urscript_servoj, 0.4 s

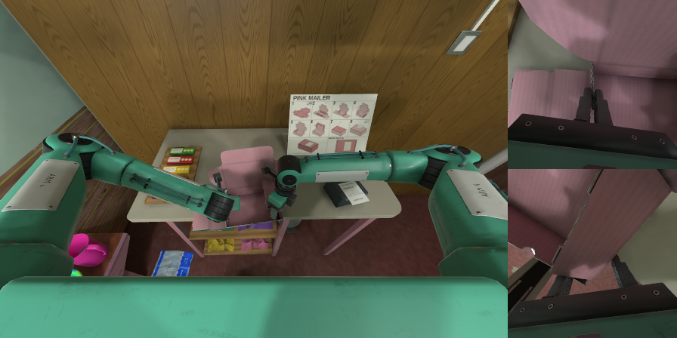R joints 75 35 -99 118 78 -79 34, 425 -94 917, -12 4 -99, 76 -63 -11, 59. L joints 80 30 -118 126 31 -81 113, 471 108 892, 53 5 -85, 5 -100 -2, 7. Torso joints 722. Base. Head 0 50. Camera 132 0 1508, 64 0 -77, 0 -100 0
servoj([1.3130, 0.6113, -1.7291, 2.0565, 1.3544, -1.3759, 0.5880]) # right
rq_move(118) # right
servoj([1.3925, 0.5295, -2.0650, 2.1915, 0.5395, -1.4208, 1.9808]) # left
rq_move(240) # left
set_torso([0.722])
set_base([0.000, 0.000, 0.0000])
set_head([0.0006, 0.8713])

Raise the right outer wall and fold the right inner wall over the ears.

servoj([1.3469, 0.6638, -1.7125, 2.1164, 1.3713, -1.4060, 0.5909]) # right
rq_move(120) # right
servoj([1.3907, 0.5347, -2.0693, 2.1966, 0.5273, -1.3829, 1.9634]) # left
rq_move(255) # left
set_base([0.000, 0.000, 0.0003])
